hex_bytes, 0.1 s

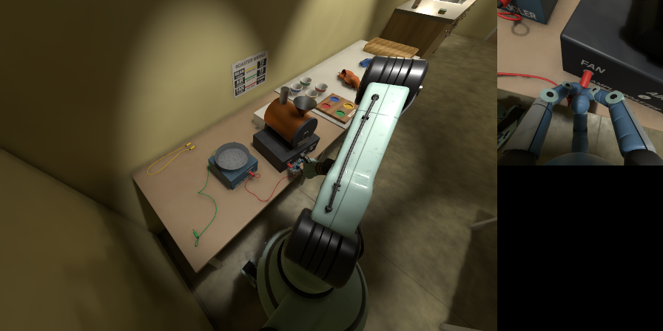R 229 723 493, -53 71 47, 78 20 59, 9, tips 0 -7 146, 0 10 142, 18 -10 95. Base. Camera 772, 0 82 58, 100 0 0

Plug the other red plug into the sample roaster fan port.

800800800800800800E728008267E67E67F37E6800800800800800800
